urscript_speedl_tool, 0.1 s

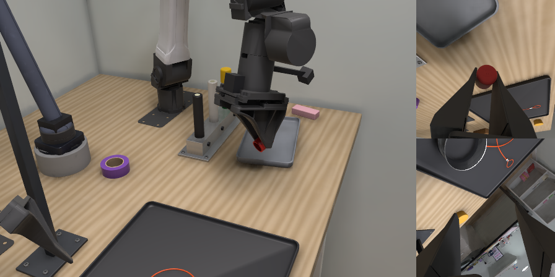R -183 333 289, 69 71 -14, 63 -50 60, 75. L 86 381 644, -16 96 -24, 51 -13 -85, 23. Camera 458, -2 50 86, 100 4 0

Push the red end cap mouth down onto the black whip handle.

speedl(in_tool([0.000, 0.000, 0.000, 0.00, 0.00, 0.00]), a=5) # right
rq_move(0) # right
speedl(in_tool([-0.021, -0.072, -0.078, 0.06, 0.55, 0.42]), a=5) # left
rq_move(211) # left
